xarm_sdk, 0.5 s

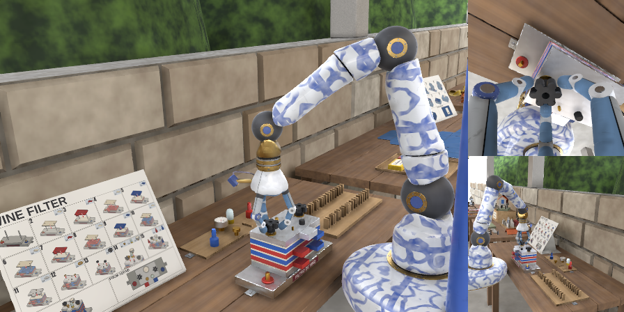R 382 164 150, 0 -1 -100, -2 -100 1, 38, tips 0 -28 145, 24 13 146, -23 13 145. Base. Camera -230 998 630, 63 -73 -28, -77 -64 -5
arm.set_servo_cartesian([382.3, 163.6, 150.4, 179.6, -0.2, -1.3])
arm.set_gripper_position(229)
arm.move_thumb(0.0, -27.9, 144.9)
arm.move_index(23.7, 13.2, 145.6)
arm.move_middle(-23.1, 13.0, 145.2)
base.move(0.0, 0.0, 0.0)

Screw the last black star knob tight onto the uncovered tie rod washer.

arm.set_servo_cartesian([382.3, 163.8, 150.5, 179.5, -0.2, 14.7])
arm.set_gripper_position(318)
arm.move_thumb(0.0, -34.8, 145.9)
arm.move_index(30.2, 17.1, 146.6)
arm.move_middle(-29.7, 17.0, 146.4)
base.move(-0.1, 0.1, 0.0)
